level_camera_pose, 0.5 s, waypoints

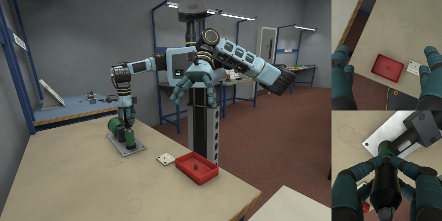R -195 255 725, 0 100 0, 7 0 100, 9, tips 19 -13 130, 19 12 130, -19 13 130, -19 -14 130. L 79 118 506, -31 83 -46, -82 0 57, 112, tips 19 66 131, 19 -66 131, -19 -66 131, -19 66 131. Base. Camera 399, -2 27 96, 100 6 0
R451564431500600500507500600009t500500500i500500500m500500500r500500500 L520530376469583454418500557112t500500500i500500500m500500500r500500500 B500500500

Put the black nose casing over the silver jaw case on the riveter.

R451567431500600500507500600000t499510496i500485492m500484492r500517492
